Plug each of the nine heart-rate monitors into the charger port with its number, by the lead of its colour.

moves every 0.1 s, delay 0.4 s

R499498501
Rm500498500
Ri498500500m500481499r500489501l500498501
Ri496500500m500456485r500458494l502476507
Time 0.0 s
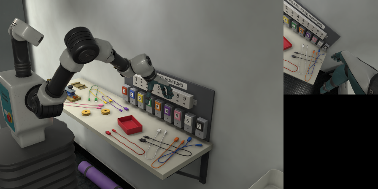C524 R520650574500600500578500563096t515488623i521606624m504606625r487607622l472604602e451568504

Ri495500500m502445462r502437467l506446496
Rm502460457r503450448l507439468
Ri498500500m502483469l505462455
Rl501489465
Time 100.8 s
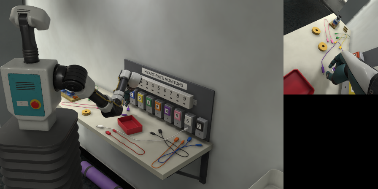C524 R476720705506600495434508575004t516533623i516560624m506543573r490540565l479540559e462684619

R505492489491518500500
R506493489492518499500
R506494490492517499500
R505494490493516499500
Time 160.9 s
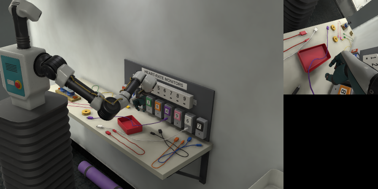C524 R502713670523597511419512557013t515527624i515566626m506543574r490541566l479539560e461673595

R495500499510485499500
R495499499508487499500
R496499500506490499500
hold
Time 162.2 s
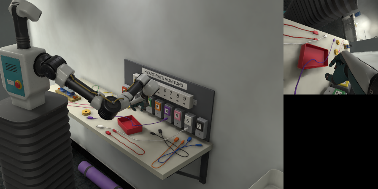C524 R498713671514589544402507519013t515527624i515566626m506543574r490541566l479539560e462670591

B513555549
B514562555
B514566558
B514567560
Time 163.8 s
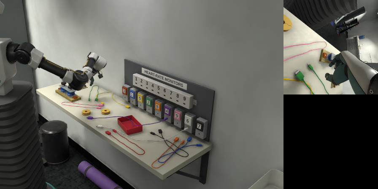C524 R405713769495589545403507475013t515527624i515566626m506543574r490541566l479539560e408670681

hold
hold
hold
hold
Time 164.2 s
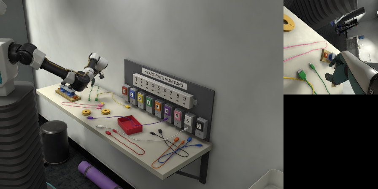C524 R407713768494589546403506475013t515527624i515566626m506543574r490541566l479539560e408670681

hold
R496513502499503502500
R493527504498507504500
R492533504497508504500
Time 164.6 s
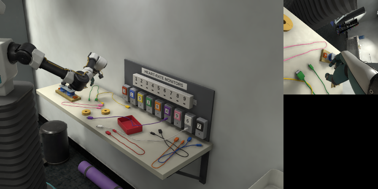C524 R406713769494589546403507475013t515527624i515566626m506543574r490541566l479539560e408670681

R495527502498507503500
R497517500499504502500
hold
hold
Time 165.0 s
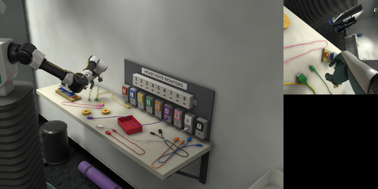C524 R405721769494589544402502481013t515527624i515566626m506543574r490541566l479539560e405673682

hold
hold
R502510497
R504521495
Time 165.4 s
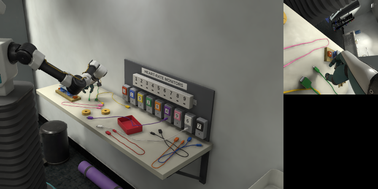C524 R404727770493590543401500485013t515527624i515566626m506543574r490541566l479539560e402677682

R504526495
R502522497
R501519498
R499515499
R499507500
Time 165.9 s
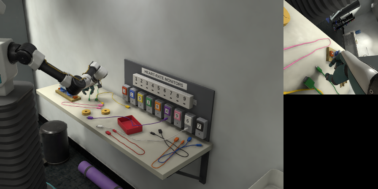C524 R405731769493590543401500485013t515527624i515566626m506543574r490541566l479539560e401678683

R499501500
hold
Ri499500500
Ri500501500
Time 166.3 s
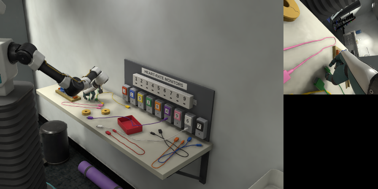C524 R406739768493590543401500485013t515527624i515566626m506543574r490541566l479539560e398681684

Rt500505500i500495500
hold
Ri500494500
Rt500504500i501493500
Rt500504500i501493500
Rt500504500i501492499
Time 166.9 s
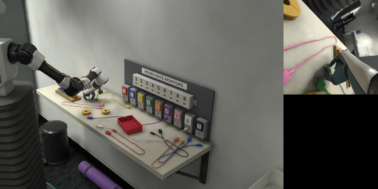C524 R406740768493590543401500485012t515528624i515566626m506543574r490541566l479539560e398681685

Rt500504500i501492499
Rt500505498i501491497
Rt502517494i504480492m500500497r500500498l500500498
Rt504529487i506471485r500500497
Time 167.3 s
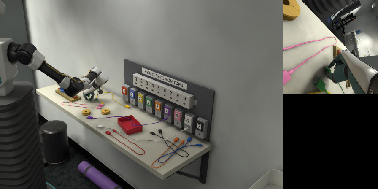C524 R406740768493590543401500485003t515534624i515560626m506543574r490541566l479539560e398681685

Rt504532485i506469483m501500497l501500497
Ri505469483m501500497r500500497
Rm500500497r500500497l501500498
Rt506531485m500500497r500500497l500500498
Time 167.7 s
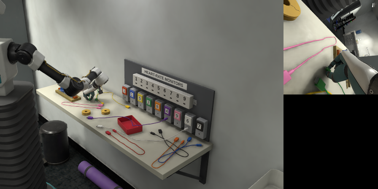C524 R406740768493590543401500485000t515534624i517556626m506543574r490541565l479539559e398681685

Rm500500497r500500497l500500498
R498499500499501500500
R498498499499505500500m500500497r500501497l500501498
R497496499500510499500
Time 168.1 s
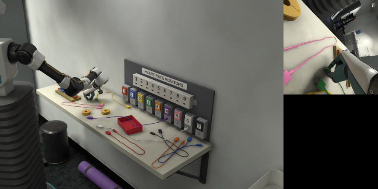C524 R406740768493590543401500485000t514536624i516556626m506543569r490540561l479540556e398681685

R497494498501514499500t506528488i506472486m500500497l500501498
R497492498501516500500t505520492i504480491r499501498l500501498
R497492498500516500500t504515495i502485494m500501498
R497492499500516500500r499501499l500501499
R496493499500517500500t503515495m500501499r500502499
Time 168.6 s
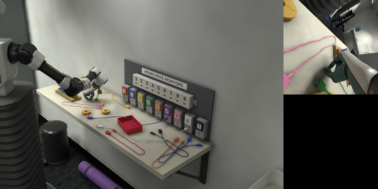C524 R406740768497590543400500492000t514536624i516556626m507544565r491541558l479540553e399681682

R496494498500517500500
R496495498501516500500
R496496499501516500500
R496497499500516500500
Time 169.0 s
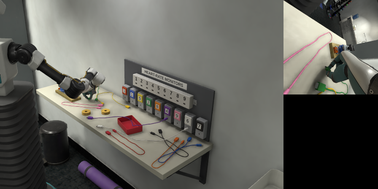C524 R405738767506590543401500514000t515535624i516556626m507544563r490542556l478542551e402679673

R496497499500517500500
R496497499500517500500
R496498499500517500500
R496498499500516500500
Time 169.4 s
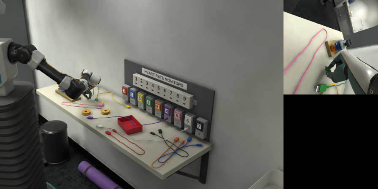C524 R405736767516590540407500536001t515535624i516556626m507545563r490543555l478542551e404677665

R495498498500516500500
R495498499500517499500
R495499499500517499500
R495499499501517500500
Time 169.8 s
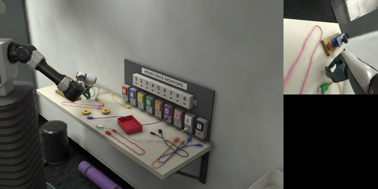C524 R404735766525590535418500557000t515535624i516556626m507545563r490543555l478542551e403678660

R496499499501516500500
R495499499500516500500
R495499499500517499500
R495499499500517499500
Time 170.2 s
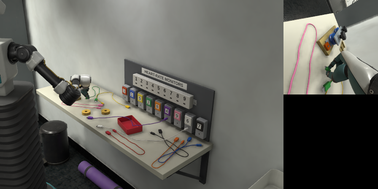C524 R403735765532590529433500574000t515535624i516556626m507545563r490543555l478542551e397683656

R494498499500517499500
R494498500500516500500
R493499500500516500500
R492502499499516500500
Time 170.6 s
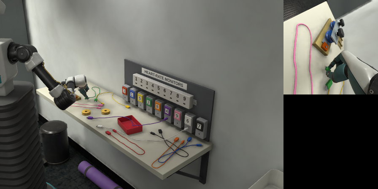C524 R402735764538590521451500587000t515535624i516556626m507545563r490543555l478542551e389690655

R491505499499516499500
R491510500500513499500
R492513500500510500500
R495509500500505500500
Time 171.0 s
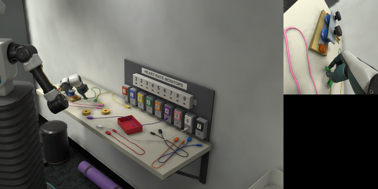C524 R400735764541590512472500596001t515535624i516556626m507545563r490543555l478542551e378697657

hold
hold
hold
hold
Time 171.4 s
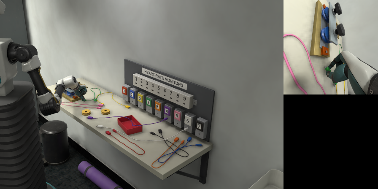C524 R397739763543590504491500600001t515535624i516556626m507545563r490543555l478542551e365703660

R499499500
R500500500
hold
hold
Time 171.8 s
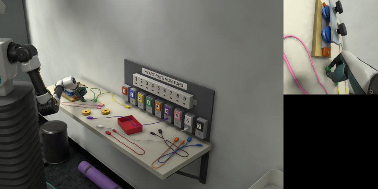C524 R396740763543590503492500600001t515535624i516556626m507545563r490543555l478542551e364704660

Rt503519493i503482493
Rt503517494i503484494
Rt503520492i503480492
Rt502510497i502490497
Rt500499500i496500499
Rt502497500i490505500
Rt502496500i496505500
Rt502491500i498513500m500500502r500499502l500499501
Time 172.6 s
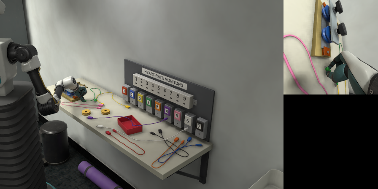C524 R397740763544590504492500600000t515535624i520556626m507545563r490543555l478542551e365703660

Rt501489500i498515499m500497504r500498506l501497503
Rt500494500i498515499m500499507r500498504l500499504
R499499501i499509499m500500504r500498506l500499503
Rt500500501i500500501m500500506r500499505l500501504
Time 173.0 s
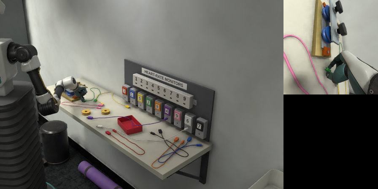C524 R397740763543590503492500600004t514532624i516557625m507545563r490543555l478542551e364703660

Rt500501501i501496501m500500505l501499504
R499494500i501495501r500500502l501499504
R499486500r500500502
R499477501i500498500
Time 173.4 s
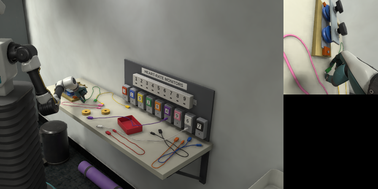C524 R397740763543590503492500600020t515524624i514574624m507543569r490541561l478540555e364704660

R499473501
R499473501
R499477500
R499484500
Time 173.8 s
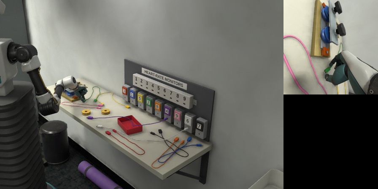C524 R397738763543590503492500600017t515524625i515570626m507543573r490540565l479539559e365703660

hold
R499497501
hold
hold
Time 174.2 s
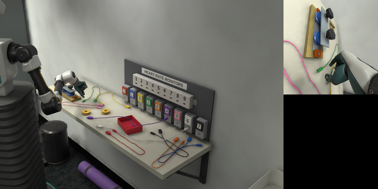C524 R397729763543590503492500600017t515524625i515569626m507543574r490540566l479539560e369702661

R498490500498497500500t500503499i500498499
R497482500496494501500t501507499i501494499r500500499l500500499
R497479501494491502500t500502500i500499500r499500500l500501500
R498483501491490503500t500504499i500497500r500500499l500500499
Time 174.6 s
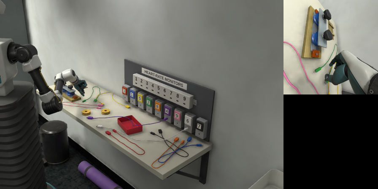C524 R397727763543590503492500600017t515524625i515569626m507543574r490540566l479539560e369702662

R498487502490489504500t500498500i500501500r500500501l500500501
R498488503489489505500i500501500
R497489502488489506500
R497489502488489507500
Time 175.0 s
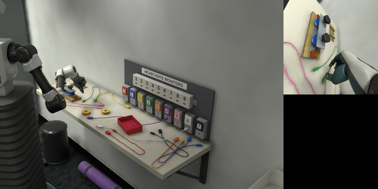C524 R396721763541591502483506598011t515529624i516566625m507543574r490540566l479539559e375700664

R497490502488488508500
R498491502489488509500
R498492501492490507500
R498493500494493505500
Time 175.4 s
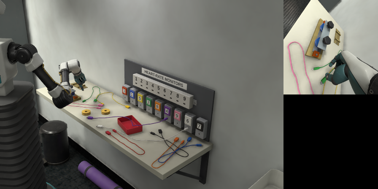C524 R395717763535593493468519593013t515527624i516567625m507543574r490540567l479539560e384695671

R497495500
R498497501499499502500
R498499500
hold
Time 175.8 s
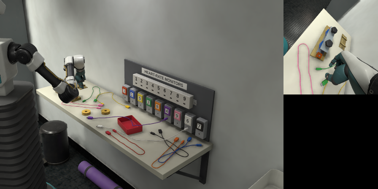C524 R394714764527595485452527583013t515527624i516567625m507543574r490540567l479539560e391689678

hold
B499498503
B497493510
B494484521
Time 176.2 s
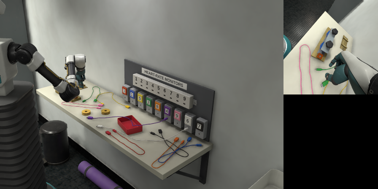C524 R394714764525595484449527582013t515527624i516567625m507543574r490540567l479539560e392688679

B492475532
B489469540
B488464546
B487462550
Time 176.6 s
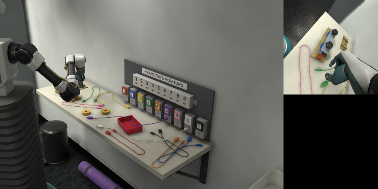C524 R393714765525595484448527581013t515527624i516567625m507543574r490540567l479539560e393688680

B487462550
B488464547
B489468542
B492475533
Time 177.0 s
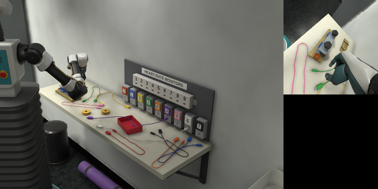C524 R395714770527596487439527574013t515527624i516567625m507543574r490540567l479539560e403688685

B494482524
B497491512
hold
hold
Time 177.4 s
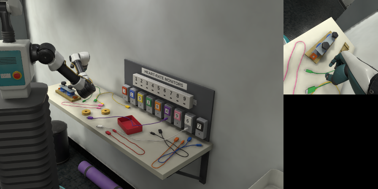C524 R395714777528596491430527566013t515527624i516567625m507543574r490540567l479539560e414688694

hold
hold
hold
hold
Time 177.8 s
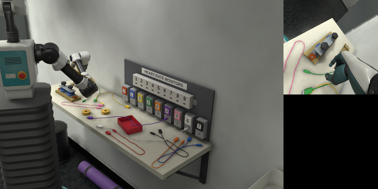C524 R395714778529595492428527564013t515527624i516567625m507543574r490540567l479539560e417688697

hold
hold
hold
hold
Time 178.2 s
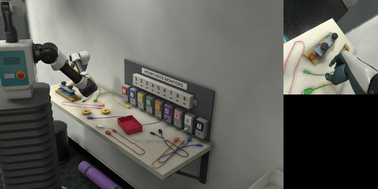C524 R395714779529595492428527564013t515527624i516567625m507543574r490540567l479539560e418688697

R499498500497498502500
R498498501494495505500
R499497503491493508500
R498497504489492511500
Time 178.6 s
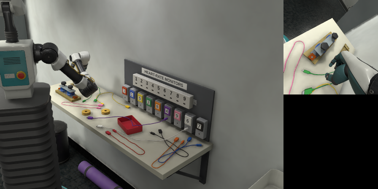C524 R395714778529595492428527564013t515527624i516567625m507543574r490540567l479539560e418688697

R498497504488493513500
R498498504489494514500
R499500503490496515500
R499502502490497516500
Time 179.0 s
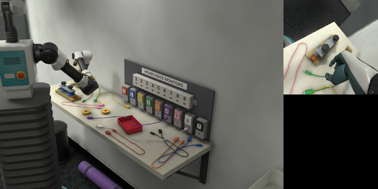C524 R394713779522596485421526556013t515527624i516567625m507543574r490540567l479539560e419686700

R499506501490499516500
R498509500491501516500
R497515498491503515500
R497520496491504514500
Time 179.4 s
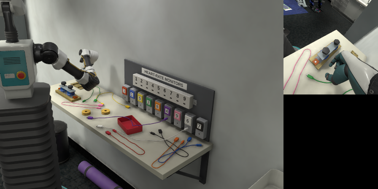C524 R393714780504596471413518546013t515527624i516567625m507543574r490540567l479539560e419682707

R496522495492505510500
R497521495494505506500
R498512496497503503500
hold
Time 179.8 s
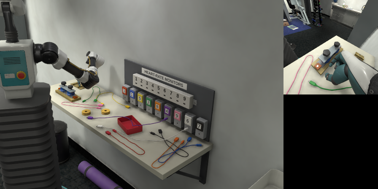C524 R392718780483590459411504546013t515527624i516567625m507543574r490540567l479539560e418680711

hold
R499498499
hold
R502502493
